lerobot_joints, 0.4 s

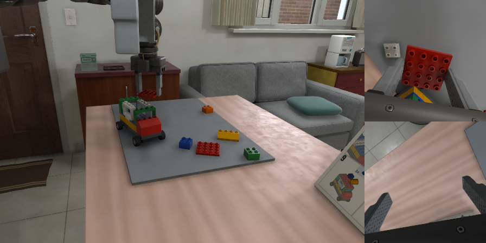R joints 147 2 -135 110 -33 42 -164, 457 -74 1162, 0 0 -100, 0 100 0, 110. L joints 106 77 -116 116 -78 -2 20, 383 505 933, 1 0 -100, 95 -30 1, 63. Torso joints 762. Base. Camera 510 -375 1184, -1 92 -38, 100 2 2
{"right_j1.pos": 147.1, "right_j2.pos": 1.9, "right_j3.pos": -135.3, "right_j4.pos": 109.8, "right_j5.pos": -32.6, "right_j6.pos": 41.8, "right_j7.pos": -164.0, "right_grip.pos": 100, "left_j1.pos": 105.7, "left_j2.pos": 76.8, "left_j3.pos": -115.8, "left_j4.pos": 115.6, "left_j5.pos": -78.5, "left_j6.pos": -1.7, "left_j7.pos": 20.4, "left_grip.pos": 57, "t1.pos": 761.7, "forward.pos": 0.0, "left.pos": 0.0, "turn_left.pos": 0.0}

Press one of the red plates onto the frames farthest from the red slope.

{"right_j1.pos": 146.8, "right_j2.pos": 1.8, "right_j3.pos": -135.3, "right_j4.pos": 109.8, "right_j5.pos": -32.6, "right_j6.pos": 41.5, "right_j7.pos": -163.8, "right_grip.pos": 100, "left_j1.pos": 116.7, "left_j2.pos": 68.5, "left_j3.pos": -121.2, "left_j4.pos": 136.1, "left_j5.pos": -78.9, "left_j6.pos": 2.2, "left_j7.pos": 16.3, "left_grip.pos": 46, "t1.pos": 763.8, "forward.pos": -0.1, "left.pos": 0.0, "turn_left.pos": 0.0}
